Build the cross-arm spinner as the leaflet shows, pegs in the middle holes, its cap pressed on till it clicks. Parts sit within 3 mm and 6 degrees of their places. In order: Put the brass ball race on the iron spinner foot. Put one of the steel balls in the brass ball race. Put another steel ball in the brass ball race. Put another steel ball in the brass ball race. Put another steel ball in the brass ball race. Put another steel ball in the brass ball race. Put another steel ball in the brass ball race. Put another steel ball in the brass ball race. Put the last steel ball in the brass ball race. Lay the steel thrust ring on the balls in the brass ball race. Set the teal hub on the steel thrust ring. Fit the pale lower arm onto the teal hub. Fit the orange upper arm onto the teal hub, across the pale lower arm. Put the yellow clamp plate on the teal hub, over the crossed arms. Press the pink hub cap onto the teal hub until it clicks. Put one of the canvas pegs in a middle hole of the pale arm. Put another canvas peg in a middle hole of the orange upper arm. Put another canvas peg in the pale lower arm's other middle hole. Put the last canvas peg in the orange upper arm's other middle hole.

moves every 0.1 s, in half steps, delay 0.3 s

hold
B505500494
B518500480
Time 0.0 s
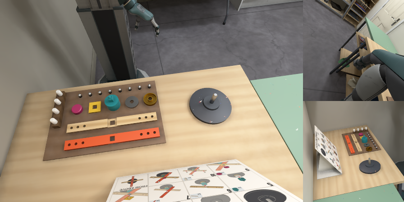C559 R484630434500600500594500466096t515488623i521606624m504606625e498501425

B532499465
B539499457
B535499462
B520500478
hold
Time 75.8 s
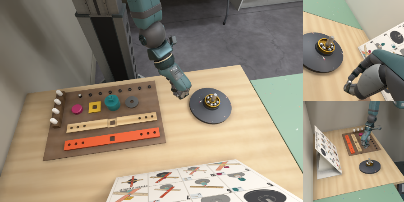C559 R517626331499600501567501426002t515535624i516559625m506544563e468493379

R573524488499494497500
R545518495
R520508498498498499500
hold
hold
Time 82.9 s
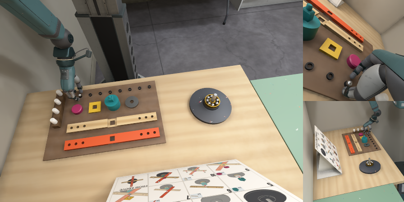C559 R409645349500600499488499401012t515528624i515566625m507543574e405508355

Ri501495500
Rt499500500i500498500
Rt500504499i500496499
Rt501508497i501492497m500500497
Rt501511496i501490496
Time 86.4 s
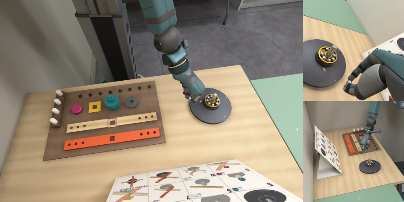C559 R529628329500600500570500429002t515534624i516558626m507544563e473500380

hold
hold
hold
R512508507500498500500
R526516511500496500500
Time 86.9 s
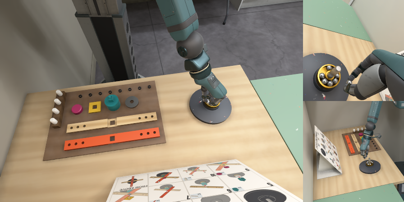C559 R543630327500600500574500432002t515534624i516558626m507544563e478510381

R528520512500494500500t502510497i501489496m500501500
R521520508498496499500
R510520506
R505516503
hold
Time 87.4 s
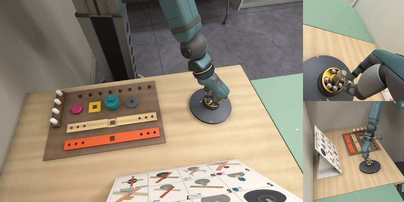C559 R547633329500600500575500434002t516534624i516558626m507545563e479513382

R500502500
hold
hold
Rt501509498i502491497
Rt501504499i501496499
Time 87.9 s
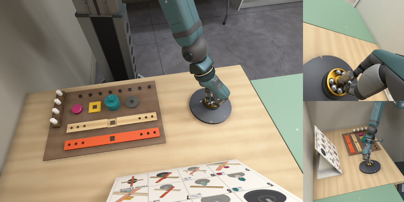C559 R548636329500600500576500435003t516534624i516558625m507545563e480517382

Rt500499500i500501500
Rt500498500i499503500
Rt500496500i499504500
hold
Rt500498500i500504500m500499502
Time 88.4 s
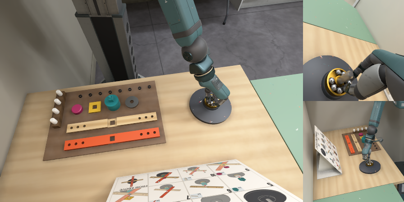C559 R548636329500600500576499435004t516533624i516558626m507545563e480517382

Rm500498503
Ri500502500m500499503
R497486498t499500500m499499507
R490468497
R479466492500504500500m500500504
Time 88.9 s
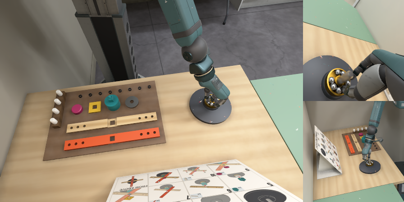C559 R548636329500600500576500435010t516529624i516564626m507544565e480517382

R466478487502506501500m500500502
R471490487m500500502
R487496495500502500500m500500502
Rm500500502
R500500500
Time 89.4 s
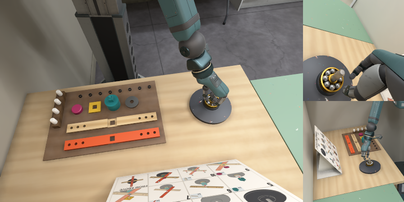C559 R544631328500600500574500433010t515529624i516565626m506543571e478510382

Rm500500501
hold
Ri500501500
Rt500494501i500508501m499501506
Rt500480503i499522502m499505525
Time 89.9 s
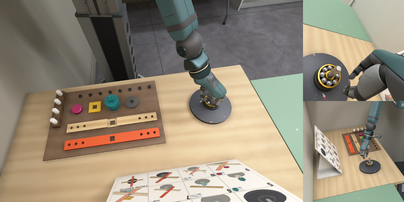C559 R543630327500600500574500432009t515529624i516564626m506543574e478509381

Rt500468501i505533500m498528545
Rt500467498i505531498m498557544
Rt500476496i506520497m501557526
Ri505510498m503533507
Rm502515499
Rm501506499
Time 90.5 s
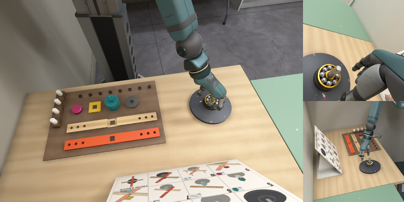C559 R543630327500600500574500432066t515501626i519596627m503567619e478509381

R497498501
R490492501
R475488503500502500500t500508501i500488501m500491500
R451494508500504500500t500511501i500484501m500488500
R426504511500508500500t500515501i500486501m500488500
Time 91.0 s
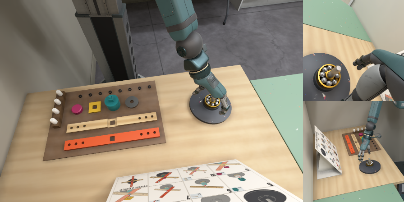C559 R543630327500600500574500432096t515488623i524606624m506606625e478509381

R405510515500510500500t500511500i500495500m500490500
R391512518500512500500t500505500i500497500m500495500
R385514520500514500500i501500500m500499500
R385514517500514500500t500505500i500497500m500498500
R385514517502516501500t500502500i500499500m500499500
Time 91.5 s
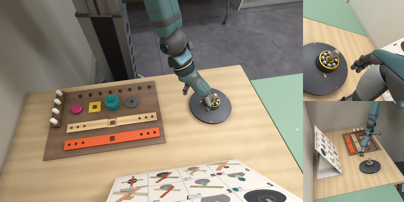C559 R528630329501600499570499429074t515503624i524590626m506593625e473502379

R386514518502516501500t500505500i500498500m500497500
R386514518502516501500t500498500i500501500m500499500
R385514517500518500500t500498500
R386512515500520500500
R393512515500518500500t500499500
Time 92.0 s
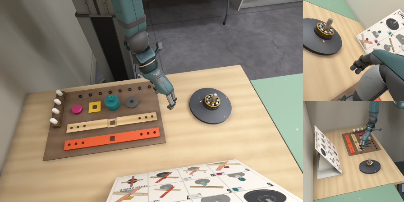C559 R499633334501600499560499420066t515507624i524588625m506589625e464496374

R413512513499516502500
R439510508499512502500
R467506504
R488502500502502501500
hold
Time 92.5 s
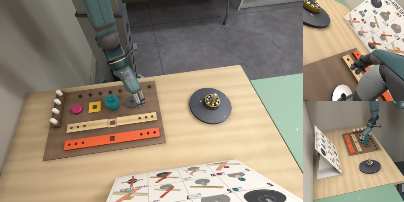C559 R472636339501600499546498411068t515505624i524589626m506588625e453496367

R498500499
R498506499
R498528499
R500544500
R500542500
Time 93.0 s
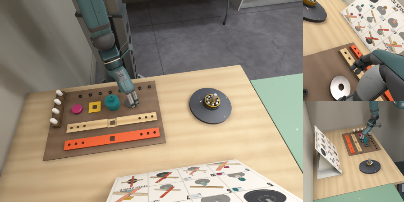C559 R468637339501600499543499410068t515505624i524589626m506588625e451497365

R500530500
R499514502
hold
hold
Rt500505500i500496500m500495500
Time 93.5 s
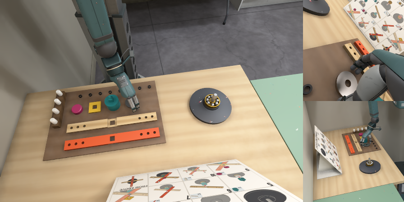C559 R468646339500600499543499410068t515505624i524589626m506588625e452505363

hold
Rt500505500i500496500m500495500
Rt500505500i500495500m500495500
Ri500495500m500495500
Rt500504500i500495500m500495500
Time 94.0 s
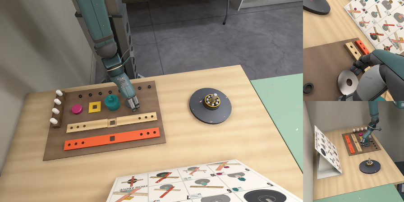C559 R468646339501600499544499410061t515509624i524585626m506584625e452506363

Rt500504500i500495500m500501500
Rt500502500i500499500m500499500
Rt501515498i499494499m500493498
Rt502526495i499488498m500487497
Rt502532493i499484498m500485496
R500498500t502530493
R501494498t502532492i498483497m500483496
R504484498
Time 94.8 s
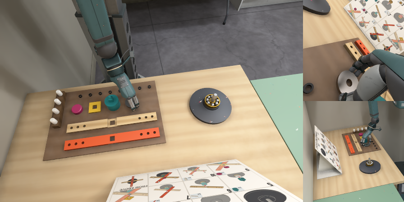C559 R468646339500600499544499410050t515514624i524580625m506580625e452506363

R513480498500496500500t502523494i499491498m500487497
R534476497500492500500
R560474497500486500500t503526493i499490498m499487496
R585472495500482500500
R603468492500480500500
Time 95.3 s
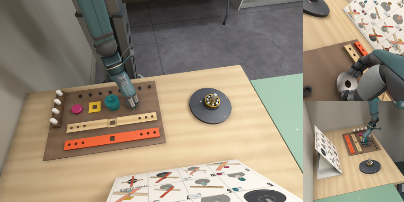C559 R469643339500600499544499410039t514521624i524573625m507576625e452503364

R610468491500480500500
R612466493498480499500
R612468493499482497500
R614468494501484498500
R614466494500484500500
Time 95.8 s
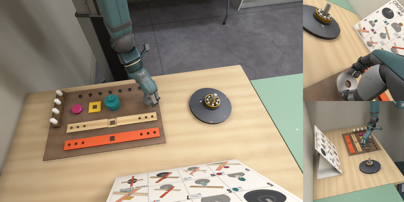C559 R491636337500600499558499418039t514521624i524573625m506576625e462497372

R611466494500484500500
R611466494500486500500
R611470494499488497500
R612478493499488497500
R604486495500488500500
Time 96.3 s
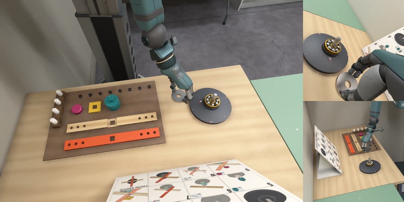C559 R520628335500600499570500428039t514521624i524573625m506576625e471496380

R585492495500490500500
R559496498
R531498500499498497500
hold
hold
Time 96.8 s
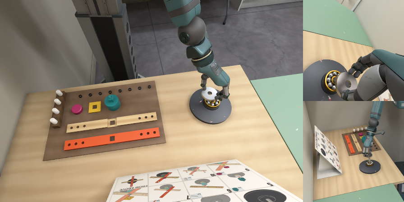C559 R546623333500600500577500436039t514521624i524573625m506576625e479503385

R499502502
R499502502501502498500
R501504503
R501502503499502497500
R501502503499502497500
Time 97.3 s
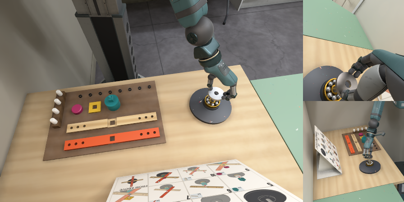C559 R550623333501600500577499437039t514521624i524573625m506576625e480505385

R499502502501502498500
R499506502
R500508500
R500510500
R500514500
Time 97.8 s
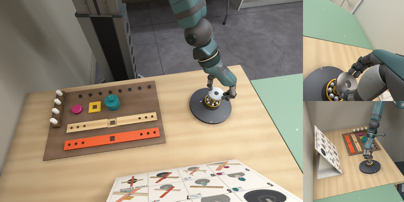C559 R551624334503600500576498435039t514521624i524574625m506576625e480505385

R500520500
R500526500
R498528499
R497528501
R500520500
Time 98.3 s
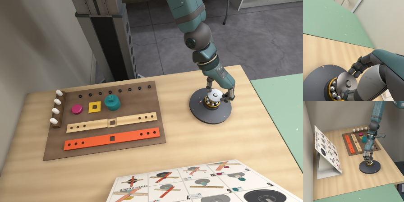C559 R551628334503600500576498435039t514521624i524574625m506576625e481509385

R500514500
hold
hold
hold
hold
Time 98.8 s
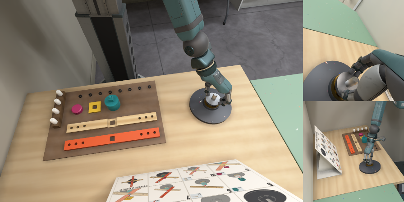C559 R551634334503600500576498435039t514521624i524573625m506576625e481514384

Rt504525494
Rt503520495i499492498m500489497
Rt502506499i499500500m500497499
Rt502494500i500507500m500504500
Rt501491500i500508500m500505500
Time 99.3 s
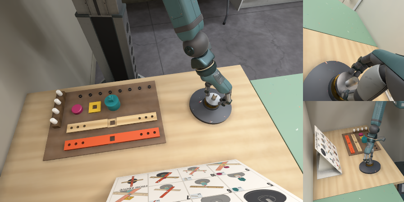C559 R551634334503600500576498435039t514521624i524574625m506576625e481514384

Rt501489500i500508500m500506500
R499504502t500490500i500503500m500503500
hold
R500498500t500500501
R500478500
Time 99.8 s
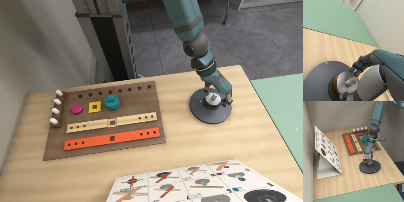C559 R551634334503600500576498435052t515514624i524581625m506581625e481514384

R498456499t500503500
R484450500500502500500
R464462502500504500500t500496499i500505500m500504500
R438480502500506500500t500490500i500510500m500509500
R416496503500508500500
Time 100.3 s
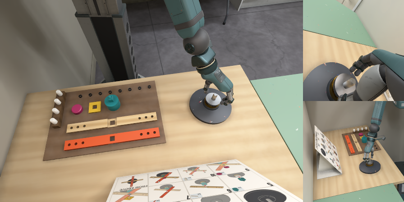C559 R551630334503600500576498435056t515511625i524582625m506582625e481511385

R400504503501510503500i500505500
R390506501501512503500t500498500
R387506502501514503500
R387508502502514501500
R387508502502516501500
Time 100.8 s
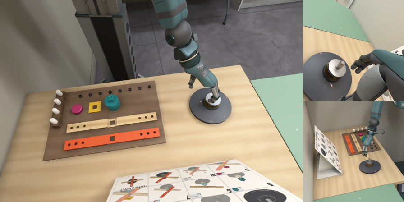C559 R534626334503600500572498431073t515503624i524591625m506590625e475498383

R385508501501516503500
R385506501501518503500
R385506501501518503500
R385506501501520503500
R385508501499520502500
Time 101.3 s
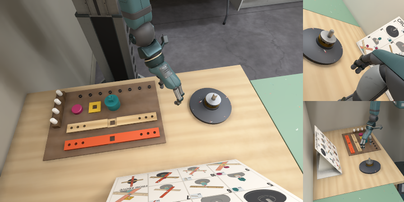C559 R504627335502600500562499421074t515502624i524591625m506591625e465492377

R382508502499522502500
R382508502501524503500
R385506501502524501500
R390506501501524503500
R406506502501520503500
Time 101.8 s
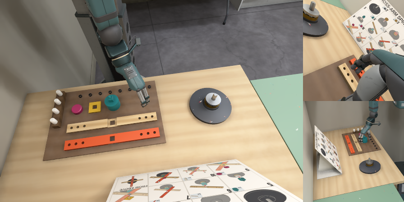C559 R475629336501600499547499412074t515502624i524591625m506591625e452489370

R427506501500516500500
R456504499500510500500
hold
R494500499
R497500498500500500500
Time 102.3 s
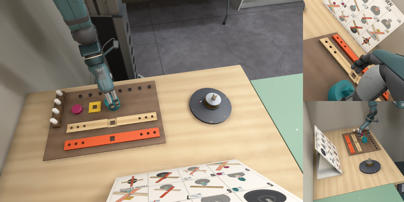C559 R450631337500600500529500404074t515502624i524591625m506591625e438490363

hold
R498514499
R500530500
R499542502
R500542500
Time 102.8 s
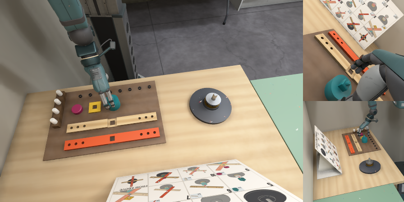C559 R448631336500600500527500404074t515502624i524591625m506591625e436490363

R499534502
R500522500
R499512502
R500504500
hold
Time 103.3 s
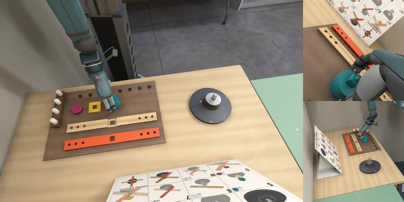C559 R448640336500600500527500404074t515502624i524591625m506591625e437499359

Rt500504500i500496500m500496500
Rt500506500i500494500m500495500
Ri500494500m500495500
Rt500505500i500494500m500495500
Rt500505500i500494500m500495500
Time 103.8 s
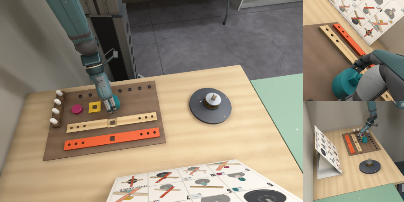C559 R448642336500600500527500404070t515504624i524589625m506589625e438501359

Rt500505500i500495500m500495500
Rt500505500i500495500m500495500
Rt500504500i500495500m500495500
Rt500499500i501500500m500495500
Rt500502500i500499500m500499500
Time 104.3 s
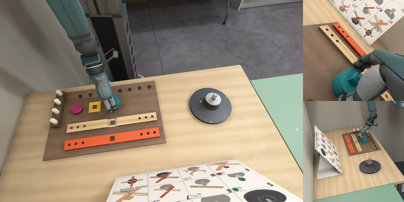C559 R448642336500600500527500404055t515511624i524580625m506581625e438501359

Rt501509500i500496500m500498500
Rt501517499i499493500m500495499
Rt501518497i499492499m500493498
R503490499t501518497i499490499m500491498
R505480499500498500500t501518497
R523478500500494500500
R547482500500488500500
R572482497500482500500
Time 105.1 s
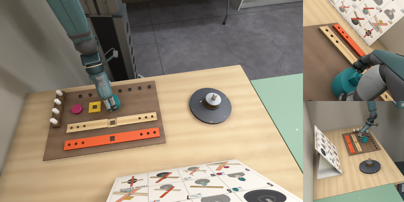C559 R448640336500600500527500404050t515514624i524579626m506579625e438500359

R593480497500478500500
R604478497500476500500
R609478498500476500500
R611478497501478498500
R613476498501478498500
